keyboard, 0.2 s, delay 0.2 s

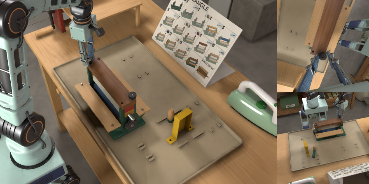R -195 886 962, 0 100 0, -38 0 -93, 35. Base. Camera 1112, 0 75 66, 100 0 0

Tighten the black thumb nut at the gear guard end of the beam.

> q23
